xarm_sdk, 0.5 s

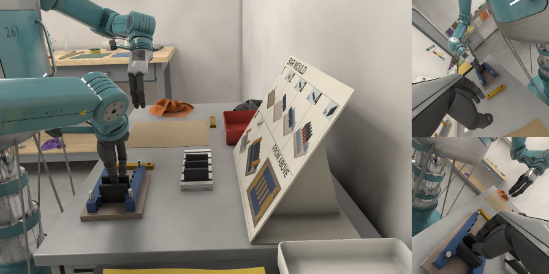R 333 -148 58, -2 1 -100, -5 100 1, 3, tips 15 38 124, 20 56 125, 4 56 125. L 345 135 151, 0 -1 -100, -10 100 -1, 36, tips 15 -21 124, 21 -72 125, 4 -73 125. Base. Camera 527 -821 383, 0 94 -34, 100 -1 -3
right.set_servo_cartesian([333.5, -147.7, 58.3, 179.3, -1.3, -177.1])
right.set_gripper_position(24)
right.move_thumb(14.6, 38.0, 123.9)
right.move_index(20.1, 55.6, 125.2)
right.move_middle(3.9, 55.9, 125.4)
left.set_servo_cartesian([345.3, 135.4, 150.7, -179.6, 0.0, -174.5])
left.set_gripper_position(319)
left.move_thumb(15.2, -21.3, 124.3)
left.move_index(21.1, -72.2, 124.9)
left.move_middle(4.0, -72.6, 125.4)
base.move(0.0, 0.0, 0.0)

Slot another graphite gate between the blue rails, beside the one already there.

right.set_servo_cartesian([333.2, -145.1, 58.3, 179.3, -1.2, -177.0])
right.set_gripper_position(73)
right.move_thumb(14.3, 34.9, 123.6)
right.move_index(20.2, 58.1, 125.5)
right.move_middle(3.8, 59.4, 124.8)
left.set_gripper_position(320)
left.move_thumb(15.3, -21.3, 124.2)
left.move_middle(4.1, -71.9, 125.7)
